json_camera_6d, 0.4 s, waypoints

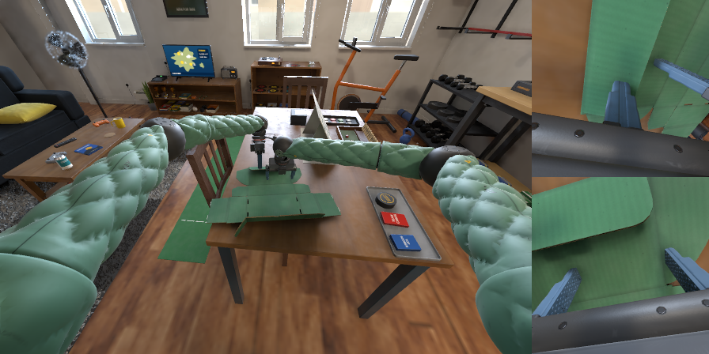R 69 -2 957, -1 58 81, 100 -4 4, 110. L -31 -56 995, 2 96 26, 7 26 -96, 0. Base. Head 0 40. Camera 640, 0 -76 -65
{"right": {"position": [0.069, -0.002, 0.957], "rotation": [-0.058, -0.814, 0.578, 0.998, -0.039, 0.045], "gripper": 0.110}, "left": {"position": [-0.031, -0.056, 0.995], "rotation": [0.997, -0.036, 0.066, 0.073, 0.263, -0.962], "gripper": 0.000}, "base": [0.000, 0.000, 0.000], "head": [-0.002, 0.700]}

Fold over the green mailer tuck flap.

{"right": {"position": [0.069, 0.002, 0.962], "rotation": [-0.045, -0.814, 0.580, 0.999, -0.032, 0.032], "gripper": 0.110}, "left": {"position": [-0.030, -0.053, 0.993], "rotation": [0.947, -0.087, 0.309, 0.320, 0.200, -0.926], "gripper": 0.000}, "base": [0.000, 0.000, 0.001], "head": [-0.003, 0.700]}
